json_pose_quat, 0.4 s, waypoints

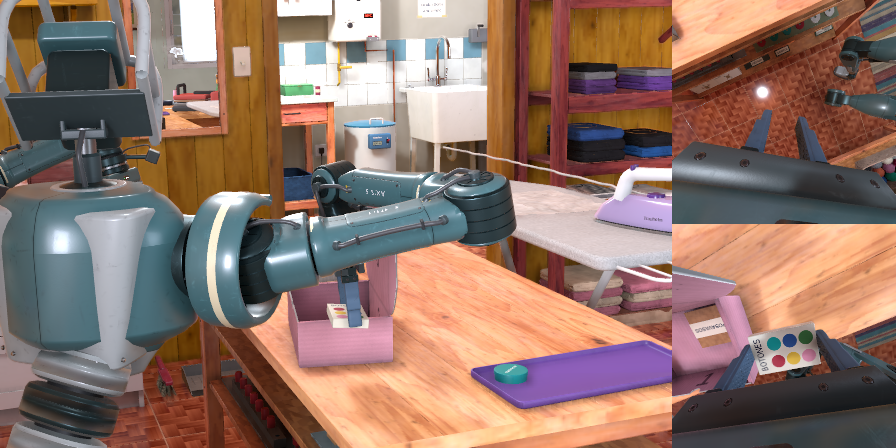R 324 -271 120, 4 -8 -100, -89 -45 0, 84. L 498 229 183, 1 -25 -97, -100 -4 0, 35. Base. Camera -1110 -771 577, 92 33 -20, 34 -94 -3
{"right": {"position": [0.324, -0.271, 0.120], "rotation": [0.025, 0.851, -0.524, 0.036], "gripper": 0.084}, "left": {"position": [0.498, 0.229, 0.183], "rotation": [0.087, 0.715, -0.687, 0.093], "gripper": 0.035}, "base": [0.000, 0.000, 0.000]}

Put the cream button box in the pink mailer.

{"right": {"position": [0.456, -0.193, 0.119], "rotation": [0.039, 0.848, -0.526, 0.056], "gripper": 0.082}}
